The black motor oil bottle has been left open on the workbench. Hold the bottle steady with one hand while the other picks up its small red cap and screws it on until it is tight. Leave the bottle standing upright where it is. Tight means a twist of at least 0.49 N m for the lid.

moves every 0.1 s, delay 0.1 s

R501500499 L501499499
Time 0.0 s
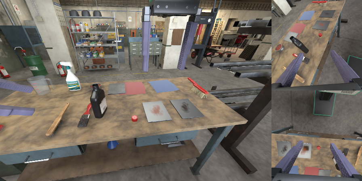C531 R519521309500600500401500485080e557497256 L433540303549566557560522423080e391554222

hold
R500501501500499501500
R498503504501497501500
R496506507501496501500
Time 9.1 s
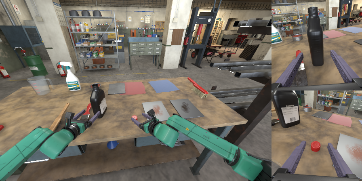C531 R505612358451537579585500552064e595585272 L438602358514521597599500486080e399586234

R500500500 L501499500
R496507505 L502501507
R493514510 L503503516500501500500
R492517512 L503506526
R492517512 L505508533
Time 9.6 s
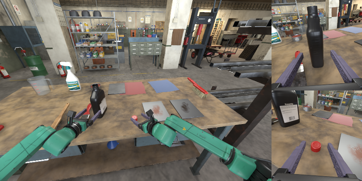C531 R503615361451537579585500553064e593588273 L439603362514521597599500486080e401587238

R494513510 L507507535
R496509507 L506506534
R496508505 L505505528
R496507505 L504504520
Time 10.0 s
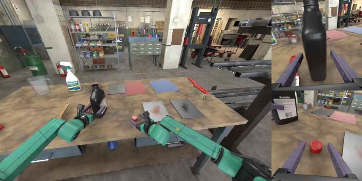C531 R500622365451537579585500553064e588591275 L441607377515521597599500485080e407588251

R498504503 L501502509
R499500500
L500499498
R500499498500500500460 L501499498500500500460
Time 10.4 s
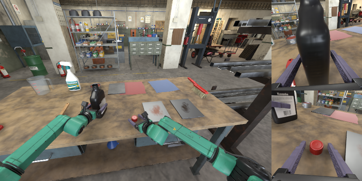C531 R499624367451537579585500553064e586592276 L442608383515521597599500485080e410586256

R501499499500500500460 L501499499500500500460
R501499499500500500460 L500499499500500500460
R501499499500500500460 L500499499500500501490
R500499499500500500462 L500499499500500501490
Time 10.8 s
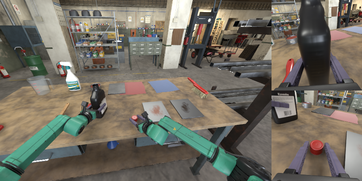C531 R499624367451537579585500553039e586592276 L442608383515521597599500485057e410586257

L500499499500500500490
hold
hold
hold
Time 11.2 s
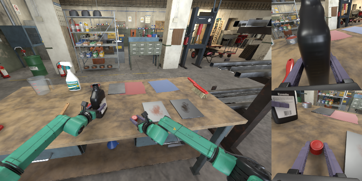C531 R499624367451538579585500553038e586592276 L442608383515521597599500485057e410586257

hold
R500484499500498500500
R499468499500495500500e509478510
R490460501500493500500e505474515
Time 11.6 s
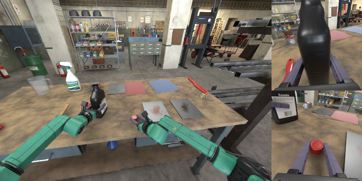C531 R499623367451538579585500553038e587590277 L442608383515521597599500485057e410586257

R480456504500492501500
R471456506499492500500
R466458506500493500500
R464459507500493500500
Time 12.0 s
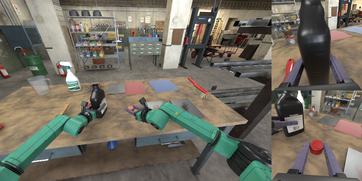C531 R493605369443537573579500561038e585580284 L442608383515521597599500485057e410586257

R463459507500493500500
R463459507501493501500
R464459507501493501500
R464459507501493500500
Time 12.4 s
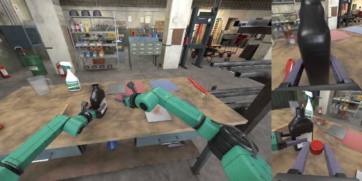C531 R475585372435538566571500570038e573574293 L442608383515521597599500485057e410586257

R464459507501494500500
R464461507500494501500
R464464508500494501500
R464476510501494500500
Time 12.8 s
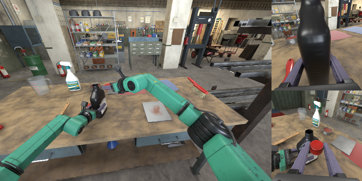C531 R458568376428538558563500578038e556566298 L442608383515521597599500485057e410586256

R465489511501494500500
R470498511501496501500
R477505509501497501500
R488506504
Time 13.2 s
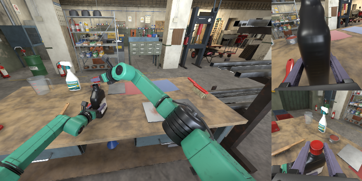C531 R443561381423538551555500583038e534558297 L442608383515521597599500485057e410586256

hold
R503501499
hold
hold
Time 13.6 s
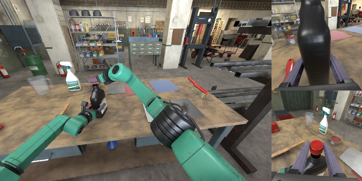C531 R439563382422537550554500584038e527555294 L442608383515521597599500485057e410586256

hold
R502505497
R503510496
R503511496
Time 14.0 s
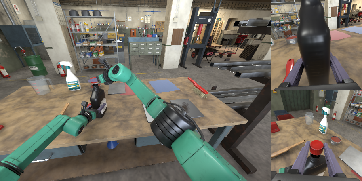C531 R440564382422537550554500584038e528556294 L442608383515521597599500485057e410586257

R503508497
R502506497
R501505497
hold
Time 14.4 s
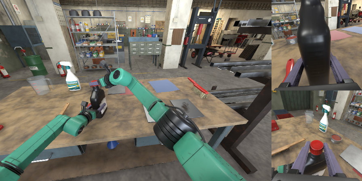C531 R440568382422537550554500584038e530560295 L442608383515521597599500485057e410586256

hold
R502499498
hold
hold
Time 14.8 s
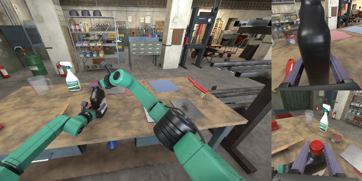C531 R440569382422537550554500584038e530560295 L442608383515521597599500485057e410586256

R501503498
R502506497
R502506497
R502504498500501500500
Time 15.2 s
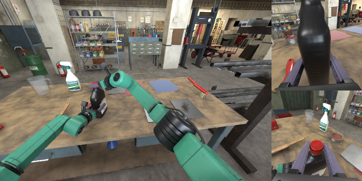C531 R440571382422537550554500584038e530561295 L442608383515521597599500485057e410586256

R502502499500508500500
R502501499500515499500
R503501499500518500500
R502501499499518500500
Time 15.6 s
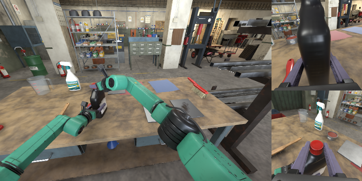C531 R440572382431537562567500574038e533562296 L442608383515520597599499485057e410586257

R502501499499517499500
R503502499499518500500
R503501499499519500500
R503501499499519500500
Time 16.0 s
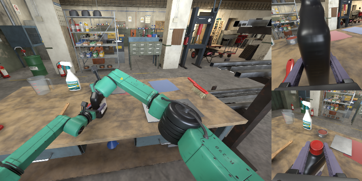C531 R440572383450537578584500554038e532554296 L442608383515520597599500485057e410586257

R503501499499518500500
R503501499499517500512
R503501499500511500500
R501500498500504500500
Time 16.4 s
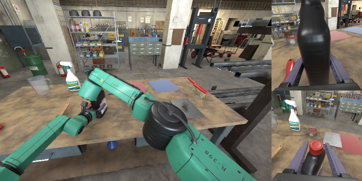C531 R441572383472537588595500530050e520550290 L442608383515520597599499485057e410586257

hold
R502499497500499500500
R501498497500492500500
R500499497499485500500
